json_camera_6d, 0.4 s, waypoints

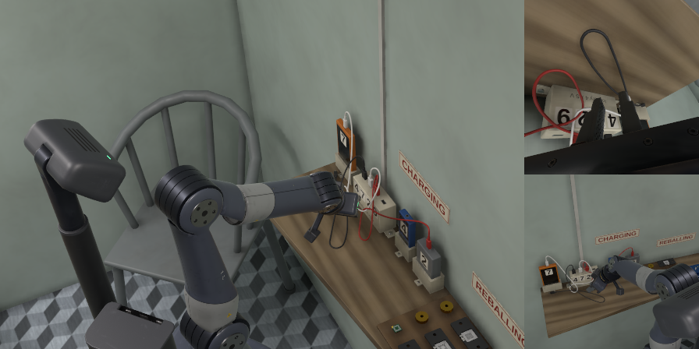R 176 78 1967, 26 19 95, -95 -13 28, 22. Base. Camera 1475, -11 -73 -68
{"arm": {"position": [0.176, 0.078, 1.967], "rotation": [-0.173, 0.973, -0.151, -0.950, -0.125, 0.285], "gripper": 0.022}, "base": [0.000, 0.000, 0.000]}

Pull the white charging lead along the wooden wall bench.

{"arm": {"position": [0.198, 0.097, 2.016], "rotation": [-0.191, 0.979, -0.077, -0.936, -0.158, 0.313], "gripper": 0.022}, "base": [0.000, 0.000, 0.000]}
